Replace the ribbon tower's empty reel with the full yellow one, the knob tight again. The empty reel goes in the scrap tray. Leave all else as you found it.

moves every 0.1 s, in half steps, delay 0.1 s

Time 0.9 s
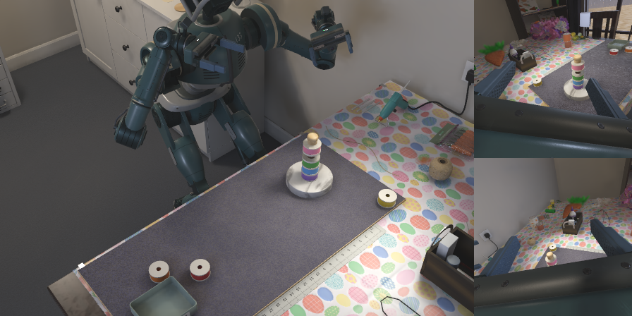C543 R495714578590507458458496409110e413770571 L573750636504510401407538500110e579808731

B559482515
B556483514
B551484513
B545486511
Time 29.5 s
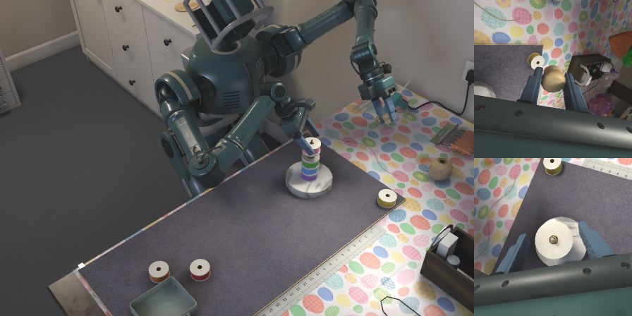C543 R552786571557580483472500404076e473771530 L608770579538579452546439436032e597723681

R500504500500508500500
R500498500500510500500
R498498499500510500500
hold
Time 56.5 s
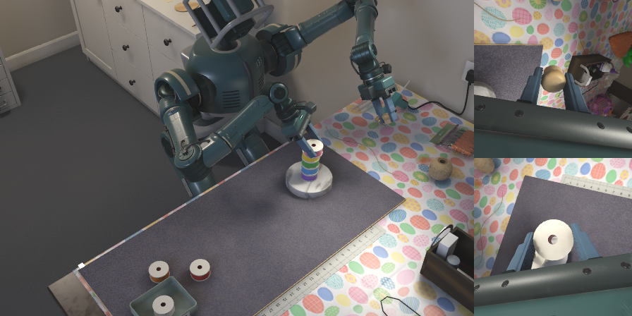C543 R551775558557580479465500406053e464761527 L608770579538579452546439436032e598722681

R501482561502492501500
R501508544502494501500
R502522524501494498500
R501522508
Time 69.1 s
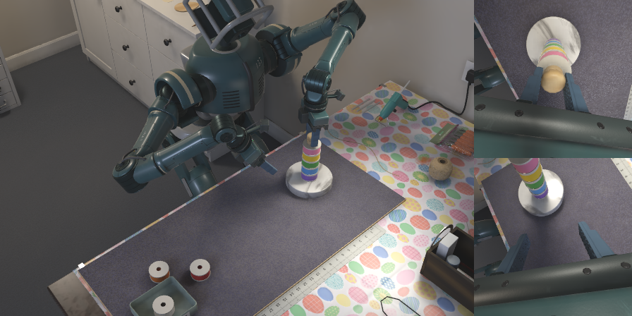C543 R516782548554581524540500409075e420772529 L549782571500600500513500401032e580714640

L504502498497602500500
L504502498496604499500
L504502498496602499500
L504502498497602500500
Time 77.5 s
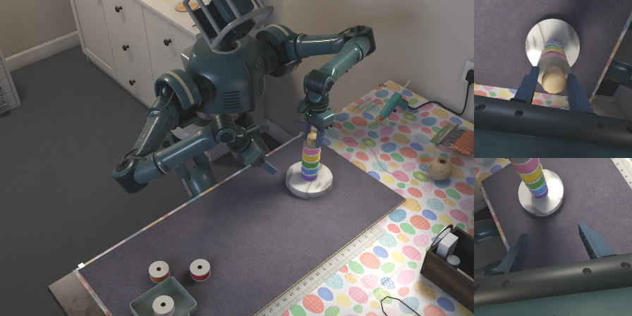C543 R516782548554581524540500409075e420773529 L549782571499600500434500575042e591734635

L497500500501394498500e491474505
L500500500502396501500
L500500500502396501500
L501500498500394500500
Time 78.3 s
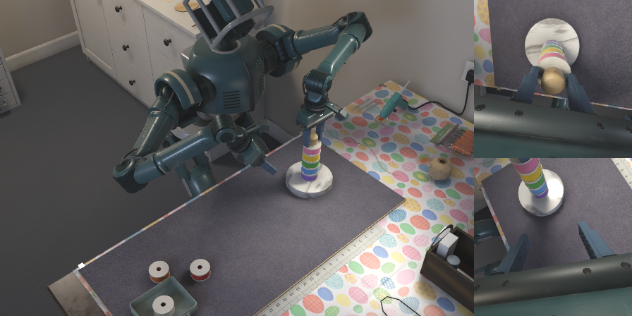C543 R516782548554581524541500409075e420773529 L549783571500600500429500430042e587723638

L497500500500422500500
L500500500501448498479
L500500500500482500500
L500500500500514500500
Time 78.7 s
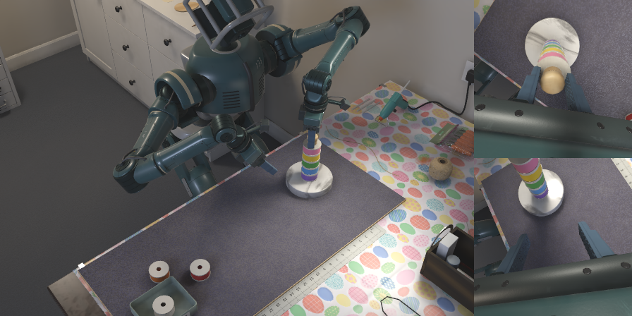C543 R516782548554581524541500409075e420772529 L549783571501600500472500404034e584719639

L500500500500554500500e505510496
L500500500500586500500
L500500500500600500500
L500500500498600499500
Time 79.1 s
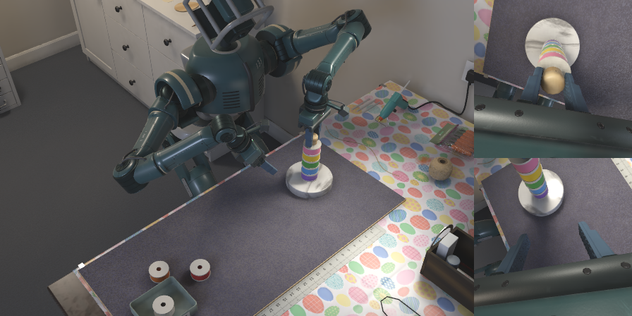C543 R516782548554581524540500409075e420773529 L549783571500600500431500427032e586722638

L500500500497600500500
L500500500499602502500e512520497
L502500501500600500500
L502500501497600500500
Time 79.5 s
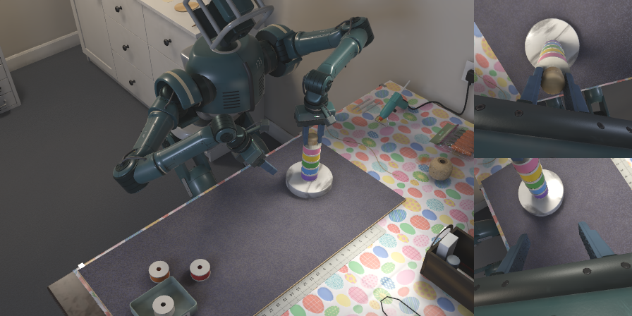C543 R516782548554581524541500409075e420772529 L549783571500600500400500496032e588727637

L502500501499600502500
L502502501500600500500
L503502500498600499500
L503502500500600500500e505516496
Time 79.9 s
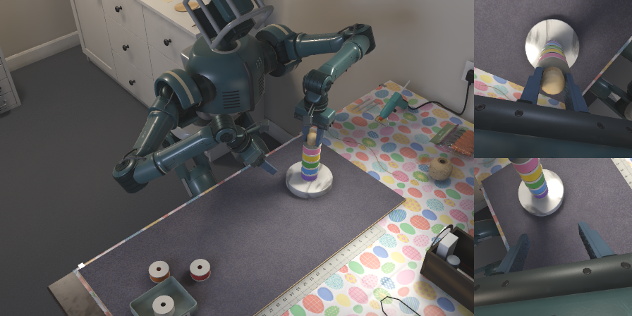C543 R516782548554581524541500409075e420772529 L549783571500600500425500566032e591732635

L504502501498600499500
L504502501498600499500
L504502501498602499500
L504502501498600499500
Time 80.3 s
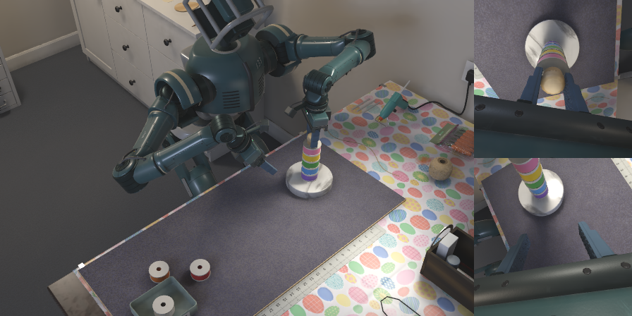C543 R516782548554581524540500409075e420772529 L549782571499600500493499600032e592737634

L503502500498598499500
L504502498497600500500e502512497
L504502498497602500500
L504502498497598500500
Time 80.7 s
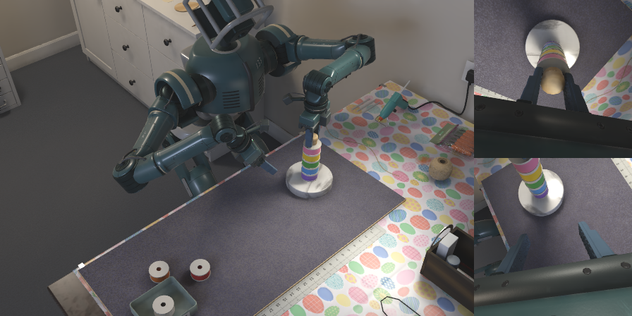C543 R516782548554581524541500409075e420772529 L549782571500600501564499577032e592740633

L504502498497580500500
L504502498497562500500
L504502498499554502500
L503502500499552502500
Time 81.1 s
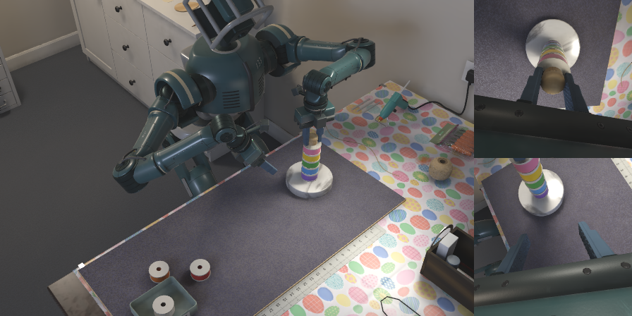C543 R516782548554581524541500409075e420772529 L549782571500600501595499530032e593743632

L503502500499542502500
L503502500500534500500
L502502501501520498500
L502502501500508500500
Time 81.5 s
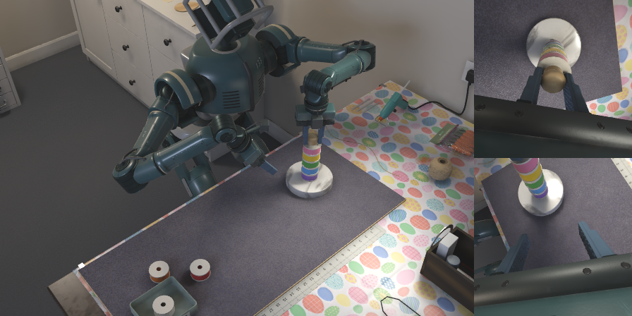C543 R516782548554581524541500409075e420772529 L549783571500600500600500502032e593745631

hold
hold
L500500500500500500500
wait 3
L502500501500498500532
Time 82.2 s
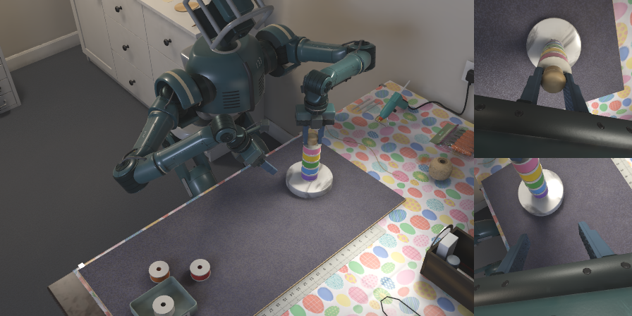C543 R516782548554581524541500409075e420772529 L549783571500600500600500501032e593745631

L503500502501494498540e499488504
L502490501501496498540e496482502
L499474502500502500540e495478504
L500454503499504502536e493458512
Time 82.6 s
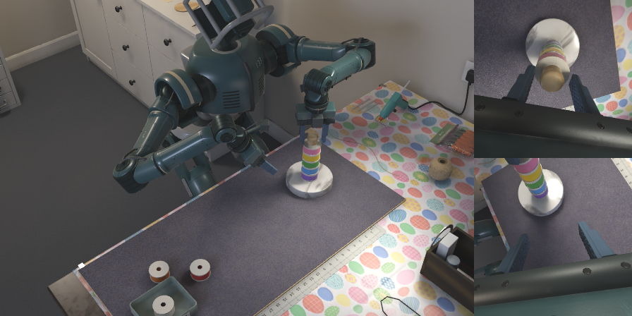C543 R516782548554581524541500409075e420772529 L549781571500600501600500503058e593743632

L504440508499504502500e492452517
L505448514493500502500
L507470518488492506500
L511482521481486511500
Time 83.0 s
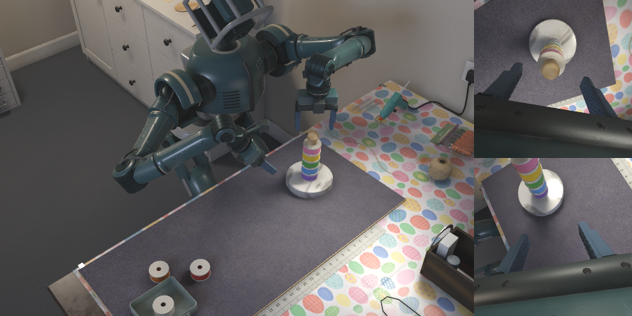C543 R516782548554581524541500409075e420772529 L550770573499600497600501502090e592735635

L512488527475482513500
L514490534472480514500
L517490536473480515500
L517488536473480515500
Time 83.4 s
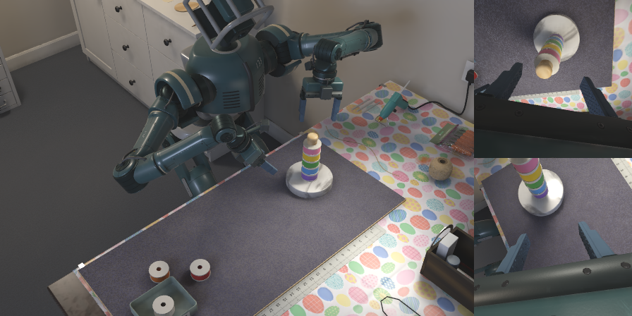C543 R516782548554581524541500409075e420772529 L553767580491597477598513515090e600738649

L519488538473478515500
L519488538473478515500
L520488536473480515500
L517490533475482513500
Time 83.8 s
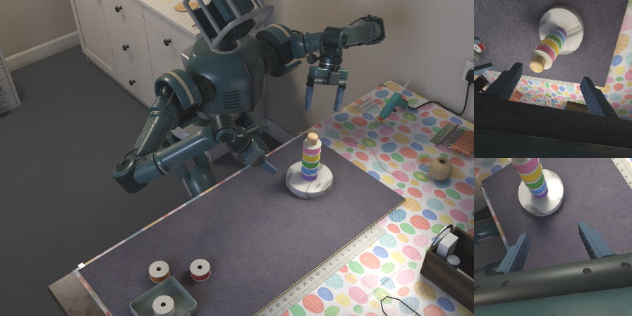C543 R516782548554581524541500409075e420772529 L558764588485588455592529526090e606743668

L515490529479484511500
L510492520487490507500
L506496512492494504500
L504500505496498502500
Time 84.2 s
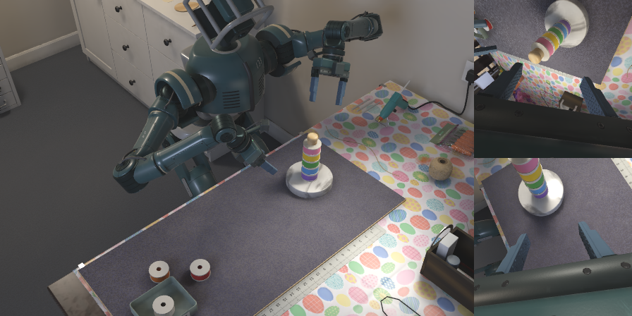C543 R516782548554581524541500409075e420772529 L561762593484580442587539530090e608749683

hold
hold
hold
hold
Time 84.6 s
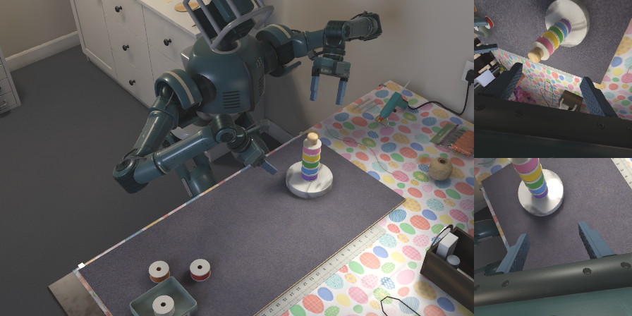C543 R516782548554581524541500409075e420772529 L561763594484579441586540530090e608749686

hold
hold
hold
hold
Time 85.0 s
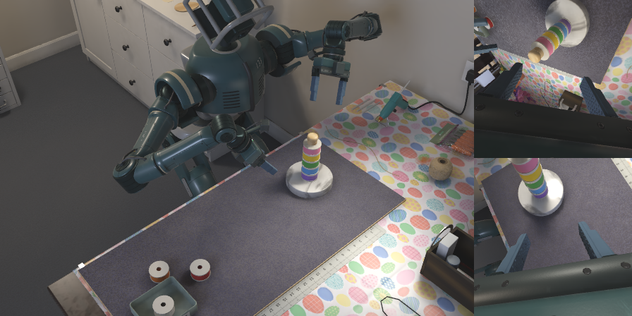C543 R516782548554581524541500409075e420772529 L561763594484579441586540530090e608749685

hold
hold
hold
hold
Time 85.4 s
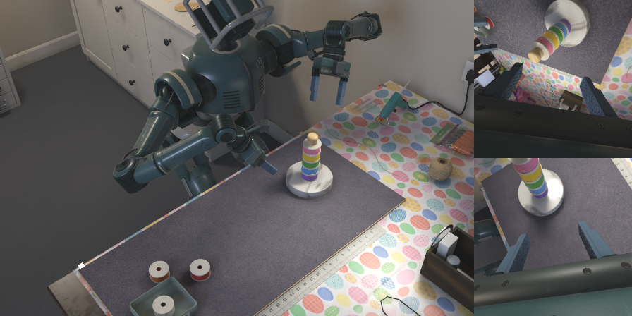C543 R516782548554581524541500409075e420772529 L561763594484579441586540530090e608749685

done
